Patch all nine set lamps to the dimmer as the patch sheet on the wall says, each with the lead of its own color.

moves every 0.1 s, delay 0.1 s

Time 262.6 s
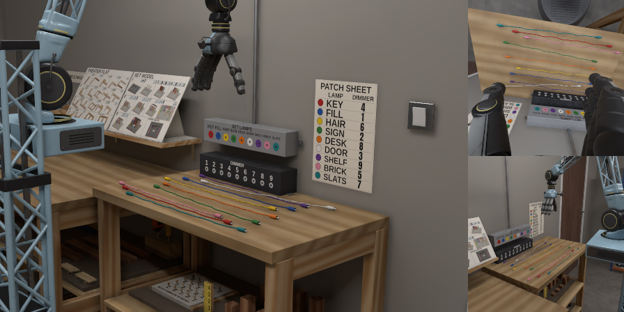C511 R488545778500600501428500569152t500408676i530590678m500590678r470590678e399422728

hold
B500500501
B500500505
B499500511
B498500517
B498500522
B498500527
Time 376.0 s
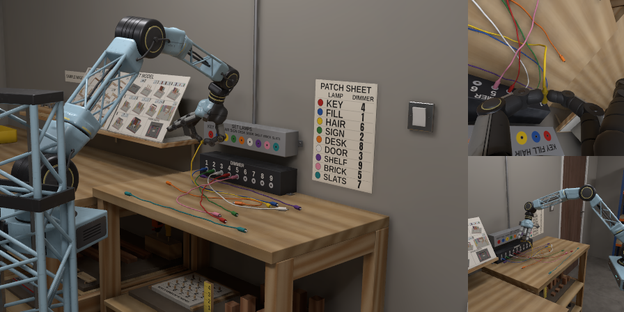C511 R474607836471591531413461531004t500483657i530625657m500511660r470626656e432506726

R534546482503524506500
R532541486503521505500e516509496
R530536491503517504500e513511503
R529530496503513503500e511513507
R527524498502510502500e509514509
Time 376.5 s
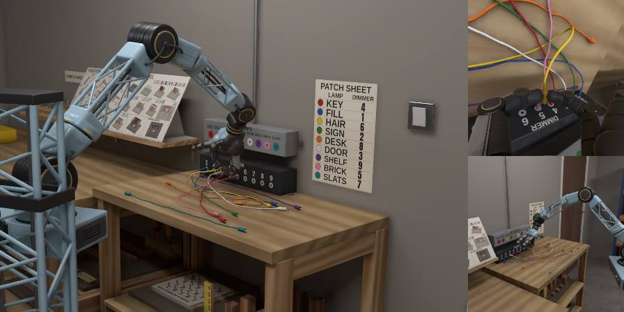C511 R491627829475586545436451559004t500483657i530625657m500511660r470626656e440510724

R521515503502506500500e506512509
R514507508501503499500
R507501507
R503500503
hold
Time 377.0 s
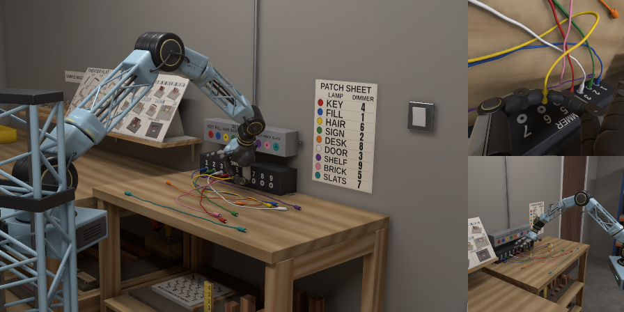C511 R501634830479584549443448564004t500483657i530625657m500511660r470626656e443517729

hold
hold
hold
R504505505500501500500
R508509509500502501500
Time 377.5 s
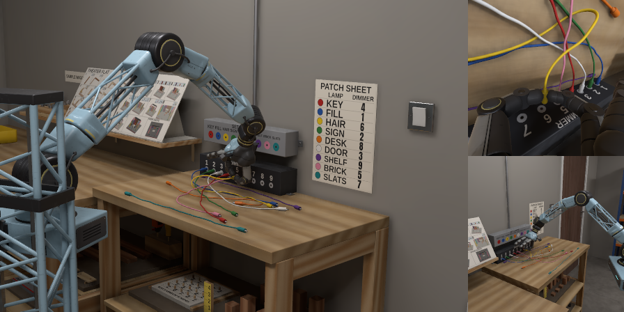C511 R501634831480584550443449564004t500483657i530625657m500511660r470626656e444517729

R509508510500502501500
R509503508
R507500507
R507500507
R506500506
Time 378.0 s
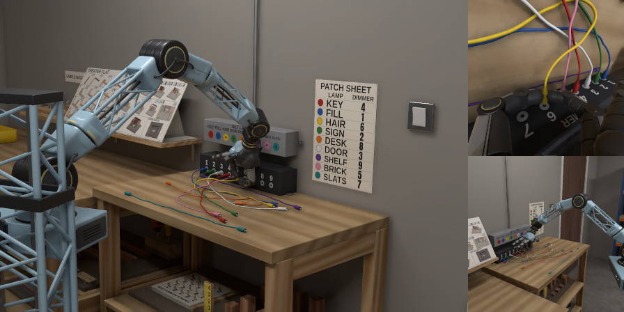C511 R506637836480584550445448565004t500483657i530625657m500511660r470626656e447523732

R506500506
R508500507
R508499507
R508498506500501499500
R505498503
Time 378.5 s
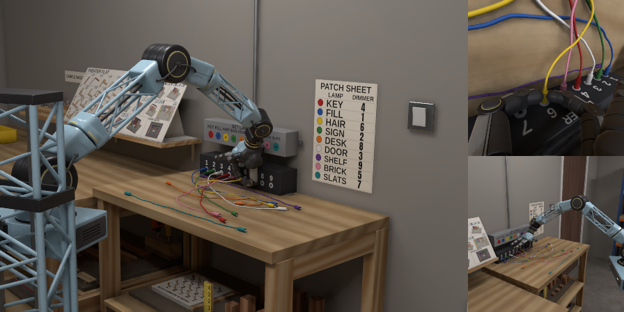C511 R508637838479584550445448565004t500483657i530625657m500511660r470626656e448525734

R504498502
R503498501
hold
R502498500
hold
hold
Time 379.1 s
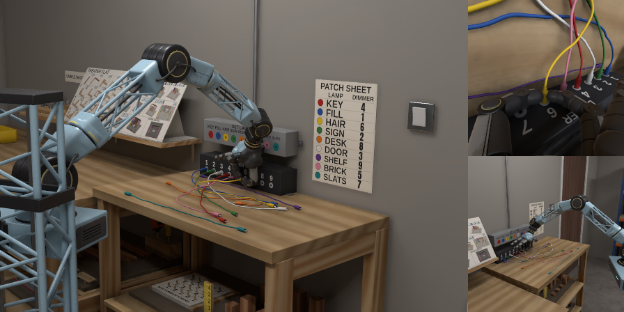C511 R508637838480584550445448566004t500483657i530625657m500511660r470626656e448525734

Rt500512493m500480487
Rt500500501m500499500
Rt500499500m500500501
Rm500501500
R500501500t500499499
R499501501t500498499m500501499
Rt500495500m500505500
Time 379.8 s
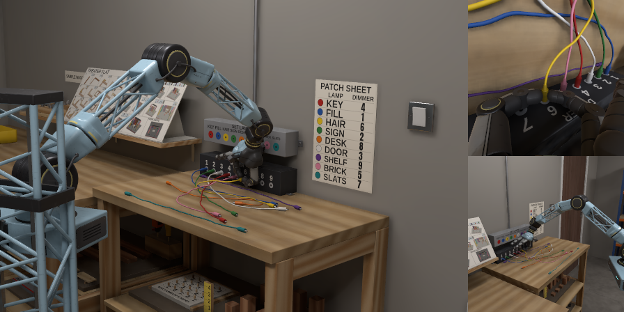C511 R508637838480584550445448566007t500482657i530625657m500512661r470626656e448525734

R499500500t500492500m500512499r500499501
Rt500493501m500510500
Rt500497501m500505500
Rt500500501
R501500500
R500494495500499500500t500501500
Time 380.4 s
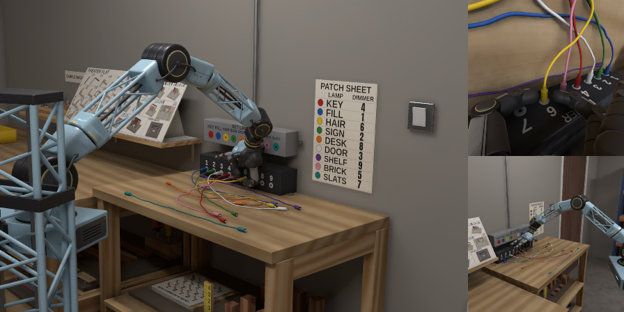C511 R508637838480584550445448566024t500475658i530625657m500522660r470625656e447525734

R499484486
R486479480499493498500
R465484479497484496500
R450490481496477495500
R443492481496474494500e474476495
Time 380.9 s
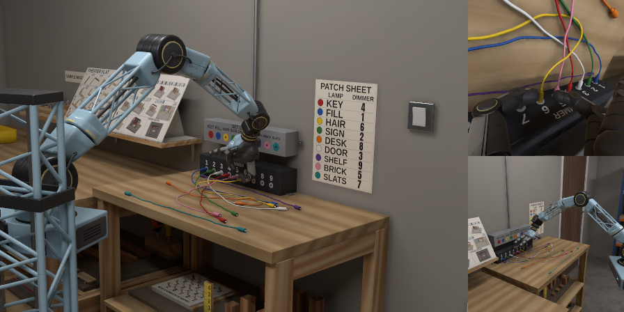C511 R501630831477586546436451559023t500476658i530625657m500522660r470625657e443516729

R441493481496473493500e471476496
R440494481497472493500e471477494
R441495481498472493500e472478492
R441495481498472492500
R440494482499472492500
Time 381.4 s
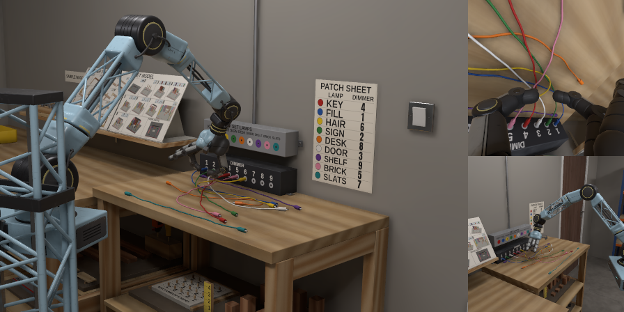C511 R467627819471592527408466518023t500476658i530625657m500522660r470625657e425501723

R440493481500472493500
R440494480501472493500
R440494480502472493500
R440494481503472493500
R441494480503473493500
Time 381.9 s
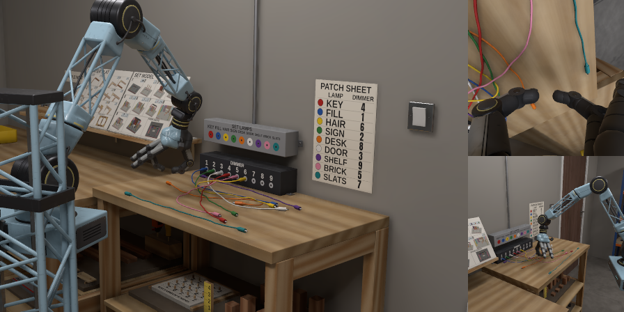C511 R437624810474595516406480472023t500476658i530625657m500522660r470625657e413491716

R444499481503474494500
R450507484504477496500
R465517489503483498500
R481524494501491499500
R493521498500497500500
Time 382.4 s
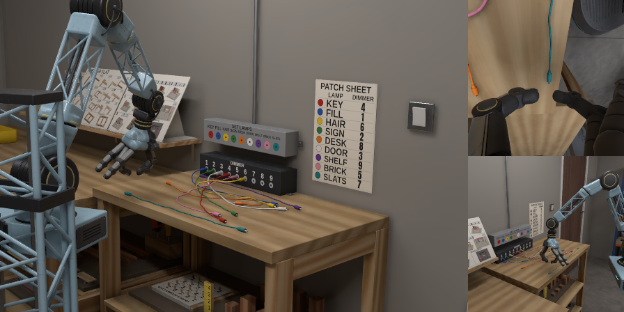C511 R409628801479597512427493432023t500476658i530625657m500522660r470625656e402485710

R498510499
hold
hold
hold
R498509501e499502506
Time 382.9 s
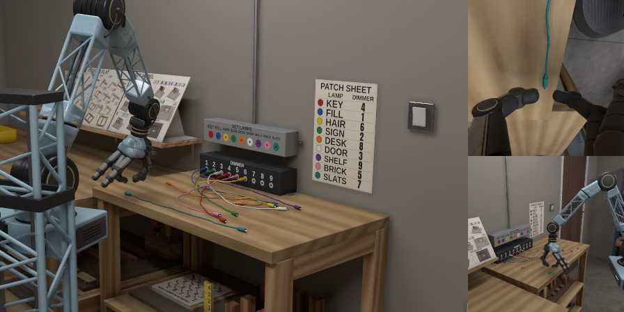C511 R408632801479597512427492432023t500476658i530625657m500522660r470625656e403486711

R496517501
R496520502500501500500
R497518501
R498516500
R499513500
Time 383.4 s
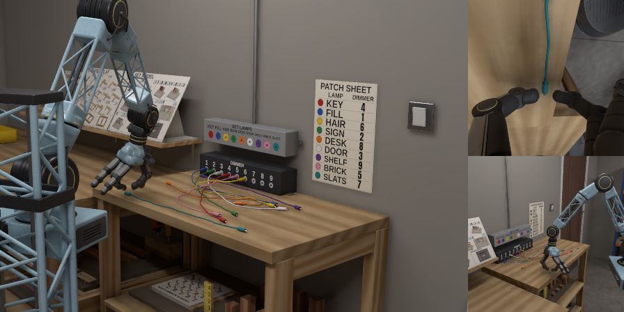C511 R407641802479597512427492432023t500476658i530625657m500522660r470625656e405489717

R500510499e511504503
R500507500e512504501
R501504500e506502501
R500503500
hold
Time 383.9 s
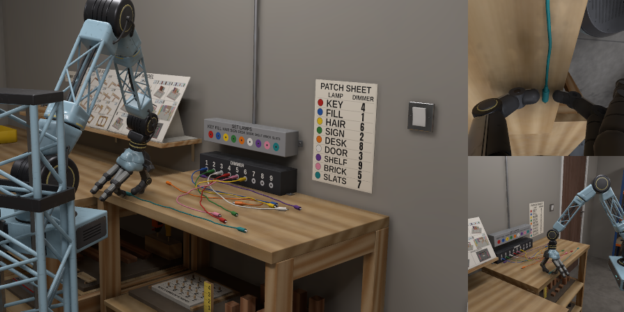C511 R407644802479597512427493432022t500477657i530625657m500522660r470625656e409491718

Rt500499502
Rm500498500
Rt500503502m500495500
Rt500503501m500495500
Rt500503501m500495500
Rt500503501m500495500
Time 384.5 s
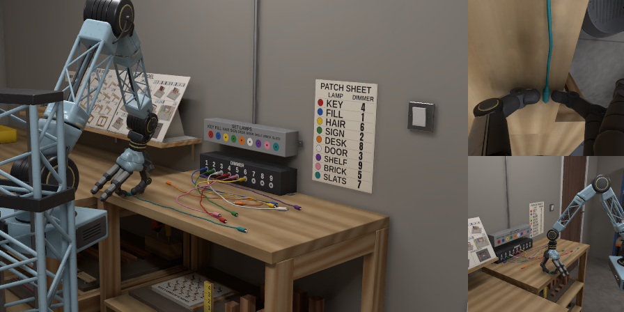C511 R407644802479597513427493432016t500479657i530625657m500518660r470625656e409491718

Rm500495500
Rt500503501m500495500
Rt500503501m500495500
Rt500502499i500499501m500493496r500499501
Rt500511493i500494505m500480486r500494505
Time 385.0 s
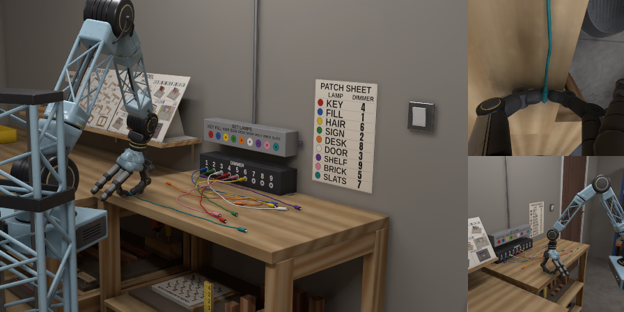C511 R407644802479597513427493432007t500482657i530625657m500513661r470625656e409491718

Rt500519488i500493506m500469475r500493506
Rt500521486i500493506m500467473r500492506
Rt500522486i500492506m500466473r500492506
Ri500492506r500492506
Ri500492506r500492505
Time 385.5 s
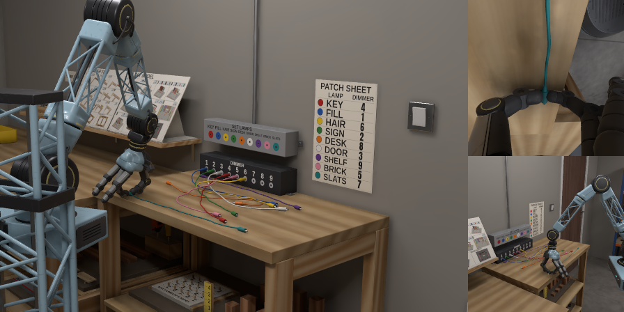C511 R407645802479597512427493432004t500483656i530615665m500510659r470615665e409491718

Ri500492505m500466473r500492505
Ri500492505r500492505
Ri500510493r500508495
Ri500519485r500518487
Rr500518486
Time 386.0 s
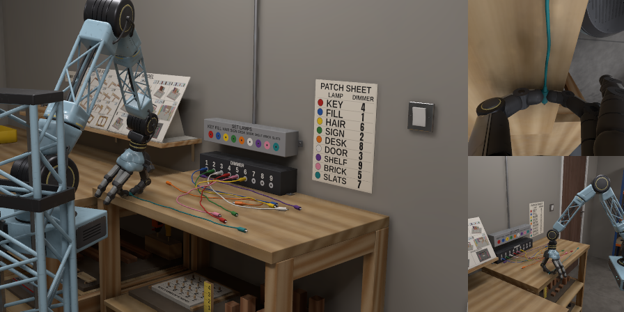C511 R407645802479597512427493432004t500483656i530612667m500511659r470611668e409491718

Ri500510491r500512490
hold
hold
hold
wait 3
R500491500
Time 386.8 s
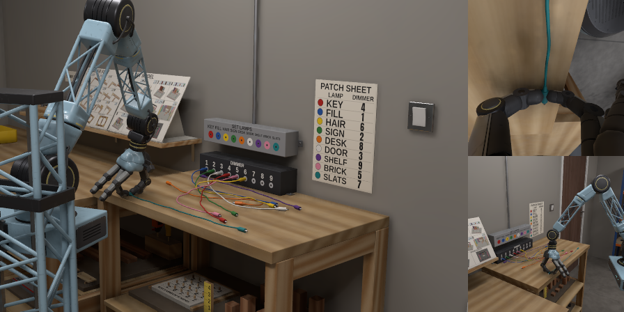C511 R407645802479597512427493432004t500483656i530626655m500511659r470627655e409491718

R500479500
R500466499
R501459500
R504455500500502500500
R510455501499505501500
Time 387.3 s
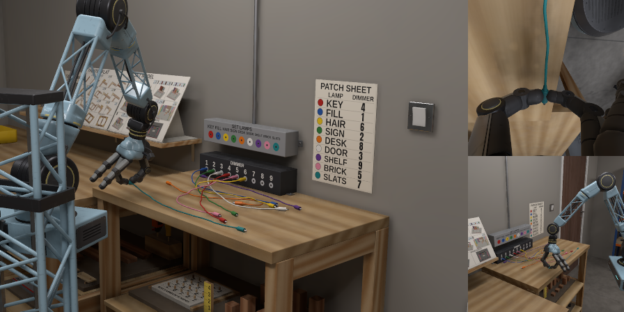C511 R407632802479597513427493432004t500484656i530626655m500510660r470627655e404486711

R526461504497512503500
R543469507495520505500
R554475508495526507500
R557479508495528507500
R559483510496528507500
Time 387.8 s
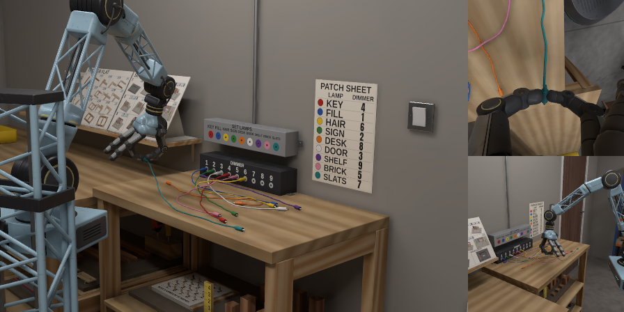C511 R426610804475596514410483461004t500484656i530626655m500510660r470627655e406484705

R560488511497528508500
R561495511498528508500
R560502512498528508500e526516515
R558510514499527508500e527518517
R557517515501526507500
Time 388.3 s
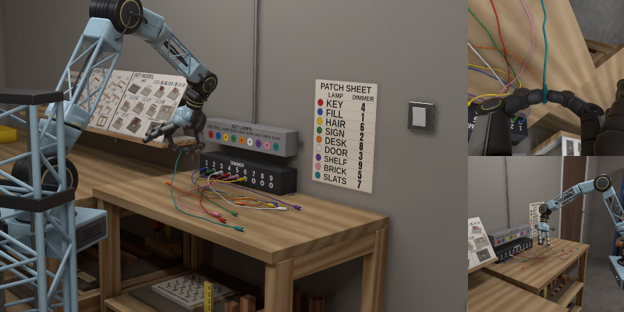C511 R459607810470593524406467512004t500484656i530626655m500510660r470627655e420492712

R555523514502525506500
R552527514502523506500
R549529514503522506500e527525517
R548530513503521505500e523524517
R541529509503518504500e520522514
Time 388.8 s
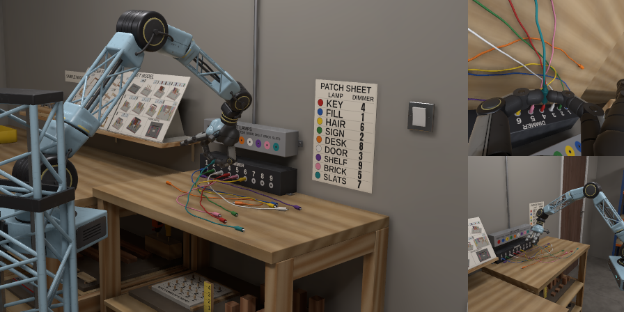C511 R488620817472588539426455549004t500484656i530626655m500510660r470627655e436505721

R536528505504516503500e516519512
R531527503504513502500e515517509
R526524503503510501500e512515509
R520516504502506500500e508513509
R512507507
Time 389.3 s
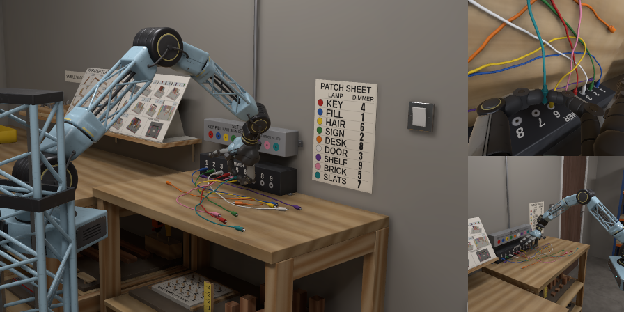C511 R506633820478584549443448563004t500484656i530626655m500510660r470627655e444515726

R507501506
hold
hold
hold
hold
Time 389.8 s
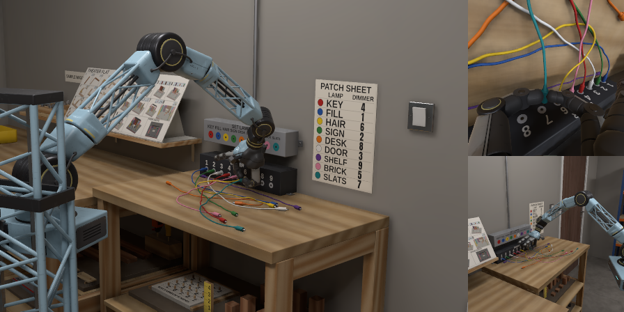C511 R508634822479584550443448563004t500484656i530626655m500510660r470627655e445517727

hold
R504503505498500502500
R508507510497500503500
R509509511497500503500
R508505509498500502500
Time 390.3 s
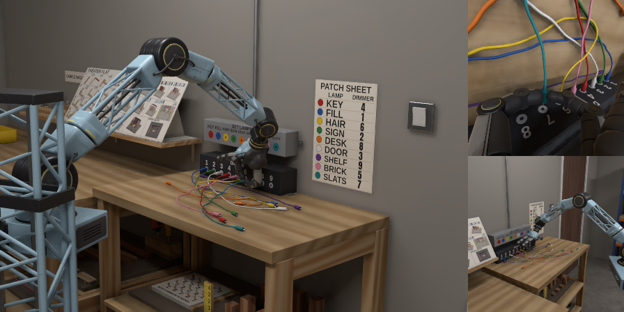C511 R511636824476585547444448565004t500484656i530626655m500510660r470627655e446520730

R508501507499500501500
R507501506
R506500505
R505500505
R505500505
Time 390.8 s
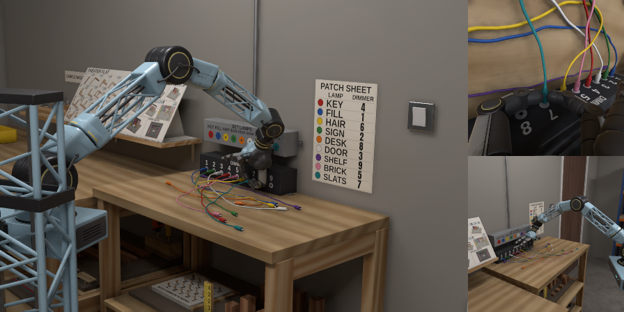C511 R515637828475585546445448566004t500484656i530626655m500511660r470627655e450527734

R506499506
R507499506
R508499506
hold
hold
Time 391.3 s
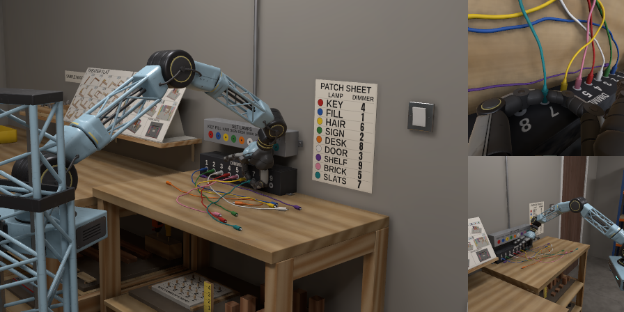C511 R516637830475585546445448566004t500484657i530626655m500510660r470627655e451530735

R504499503
R503499502
R502499501
hold
R502499501
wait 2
Rt500511494m500481488
R502499501500500500500t500501500m500499500
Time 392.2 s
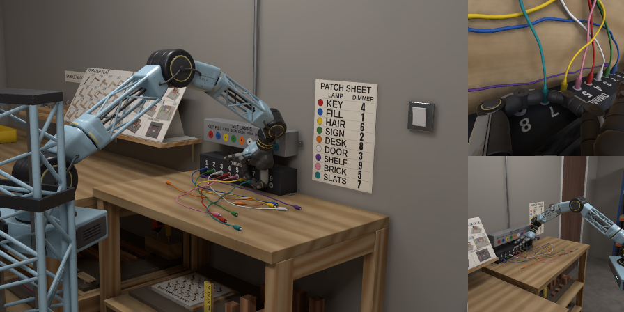C511 R516637830475585546445448565004t500483657i530626655m500510660r470627655e451529734

Rt500499500m500500501
R501500501m500501500
Rt500499499
R499500501t500498500m500500499
Rt500495500m500504499
Rt500490501i500499501m500511499r500499501
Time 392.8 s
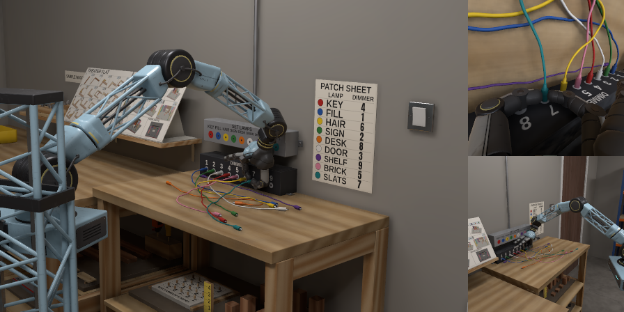C511 R516637830475585546445448566008t500481656i530626655m500512660r470627655e451529734

Rt500491501m500510500
R501500499t500496501m500506501r500499501
Rt500501501r500499501
hold
R499494496
